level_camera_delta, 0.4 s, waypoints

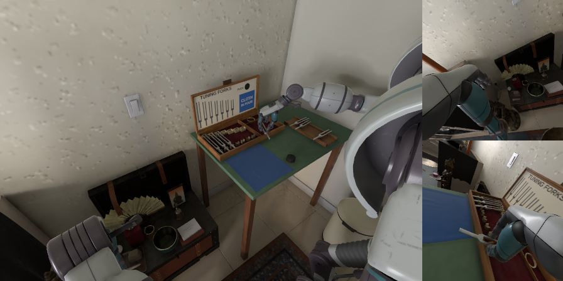R 277 670 959, -9 99 -5, -99 -9 6, 6, tips 21 39 153, 24 76 155, 9 56 79. L -323 588 263, 0 100 0, 73 0 -68, 119, tips 21 13 152, 30 -130 154, 6 -130 154. Base. Camera 748, -3 61 79, 100 5 0

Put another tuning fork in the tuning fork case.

R400500490500464505494t503515496i502485495m500500500 L500500500500500500500 B500500500
